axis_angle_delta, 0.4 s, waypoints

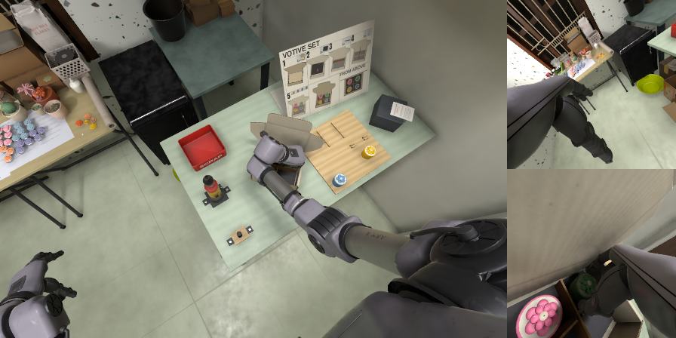R 419 -378 47, -1 0 -100, -35 -94 0, 32, tips 14 14 124, 23 78 125, 5 43 68, -12 42 61, -27 38 55. L 487 386 229, 0 0 -100, -100 0 0, 96, tips 15 12 123, 26 -105 124, 5 -106 125, -16 -106 122, -40 -102 103. Base. Camera 205 -34 930, 29 -22 -93, -60 -80 0

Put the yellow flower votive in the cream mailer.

right position: 0.0 0.1 1.6; rotation: -0.39 -0.70 0.60 0.7; gripper: 3.2; thumb: 0.0 0.0 0.0; index: 0.0 0.0 0.0; middle: 0.0 0.1 0.5; ring: 0.0 -0.1 0.5; little: 0.0 -0.1 0.4
left position: 0.0 0.0 0.0
